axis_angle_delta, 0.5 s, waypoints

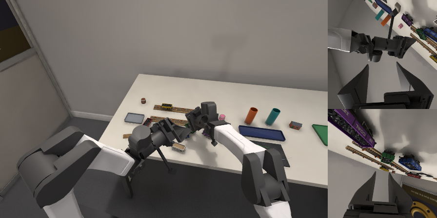R 665 39 71, 66 54 -52, -71 67 -21, 34. L 470 65 208, 86 -51 2, 34 55 -76, 75. Camera 35 23 714, 72 20 -66, 27 -96 0

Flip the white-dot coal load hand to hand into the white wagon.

right position: -3.0 1.7 2.6; rotation: 0.81 0.31 -0.49 29.6; gripper: 4.4
left position: 9.3 5.6 -7.0; rotation: 0.42 0.65 0.63 29.9; gripper: 7.4
